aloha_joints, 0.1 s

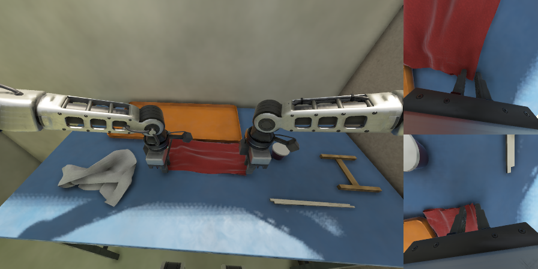R joints 91 37 -110 107 85 -71 -19, 406 -139 34, -1 0 -100, -100 1 1, 22. L joints 88 37 -111 106 -100 69 -19, 409 141 13, 2 0 -100, -100 1 -2, 20. Torso joints 389. Base. Camera 121 4 464, 70 3 -71, 4 -100 0
[1.532, 0.652, -1.932, 1.856, -1.740, 1.203, -0.340, 0.19, 1.581, 0.652, -1.919, 1.870, 1.479, -1.247, -0.326, 0.20, 0.389, 0.000, 0.000, 0.000]

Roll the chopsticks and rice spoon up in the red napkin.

[1.527, 0.651, -1.935, 1.851, -1.741, 1.199, -0.343, 0.19, 1.577, 0.652, -1.919, 1.867, 1.474, -1.242, -0.327, 0.20, 0.388, 0.000, 0.000, 0.000]
